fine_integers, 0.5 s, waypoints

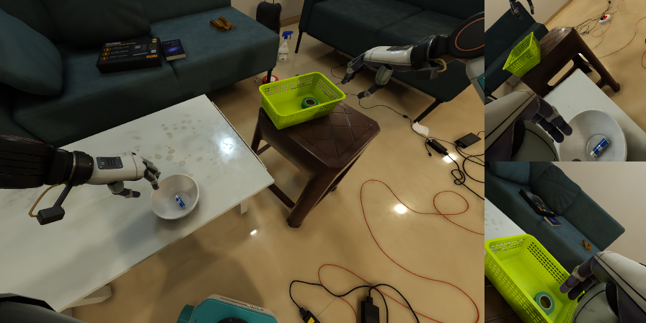R 722 -192 285, 14 17 -97, 64 73 23, 45, tips 15 18 122, 21 77 123, 4 78 123, -13 78 120, -28 79 107. L 340 300 172, 0 0 -100, -71 70 0, 31, tips 15 -24 122, 21 -71 123, 4 -71 123, -12 -72 119, -27 -73 108. Camera 210 16 593, 53 12 -84, 22 -97 0
72164,-19163,28540,10754,28530,3281,4495,1502,1765,12183,2083,7743,12280,399,7777,12302,-1258,7771,11972,-2751,7946,10687,33974,29966,17205,12055,-28976,-20,3130,1514,-2449,12200,2060,-7069,12265,395,-7089,12310,-1240,-7182,11943,-2742,-7309,10781

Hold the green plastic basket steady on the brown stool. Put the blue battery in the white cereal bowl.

done
